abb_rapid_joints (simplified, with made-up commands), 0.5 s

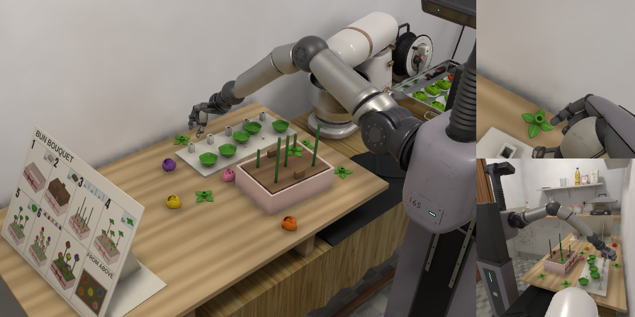R joints 10 112 98 70 -47 -4 58, 192 -753 176, 37 -5 -93, -14 -99 0, 22, tips 13 16 105, 13 63 106, 6 37 62, -8 34 55. Torso joints 700. Base. Camera 1035 470 1167, -51 -62 -59, -78 63 2
MoveAbsJ [9.6,112.4,98.0,70.1,-46.8,-3.7,57.8], v10, fine, tool0;
g_MoveTo 21.7;
Set_thumb [12.7,15.6,104.5];
Set_index [13.0,62.9,105.5];
Set_middle [5.5,36.9,62.1];
Set_ring [-8.1,34.2,55.0];
Set_torso [700.0];
Set_base [0.0,0.0,0.0];

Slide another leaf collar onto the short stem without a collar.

MoveAbsJ [-24.6,106.1,125.5,53.7,-57.1,-14.0,88.6], v300, fine, tool0;
g_MoveTo 21.9;
Set_thumb [12.8,15.5,104.5];
Set_middle [5.5,37.0,61.7];
Set_ring [-8.1,34.1,54.6];
Set_base [0.1,-0.1,0.0];
